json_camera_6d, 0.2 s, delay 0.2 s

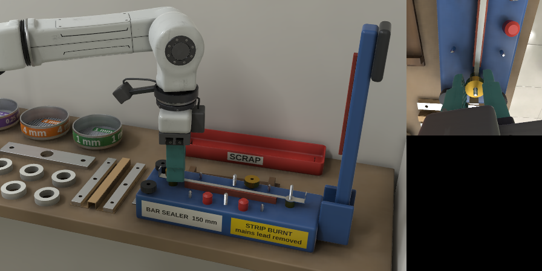R -46 56 1024, -2 88 48, -2 48 -88, 23. Camera 618, 3 -88 -48
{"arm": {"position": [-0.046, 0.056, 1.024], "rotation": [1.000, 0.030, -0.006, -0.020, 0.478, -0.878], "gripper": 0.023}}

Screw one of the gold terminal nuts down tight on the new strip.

{"arm": {"position": [-0.046, 0.059, 1.020], "rotation": [0.863, 0.259, -0.434, -0.505, 0.402, -0.764], "gripper": 0.014}}
